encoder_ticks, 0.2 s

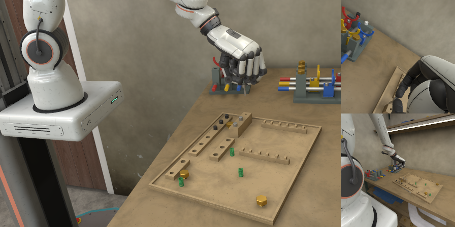R joints -24 15 121 -68 27 81, 602 174 121, 1 0 -100, 98 -18 1, 0, tips 24 52 155, 26 78 157, 9 63 93, -14 59 83, -30 58 75. Torso joints 546. Base. Camera 798 -848 541, -36 83 -42, 93 34 -13
1779,2215,3429,1269,2351,2973,0,24,52,155,26,78,157,9,63,93,-14,59,83,-30,58,75,546,0,0,2048

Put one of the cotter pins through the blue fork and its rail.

1724,2212,3397,1332,2396,2906,0,25,56,153,27,73,154,9,63,91,-14,60,81,-30,58,74,546,0,0,2048
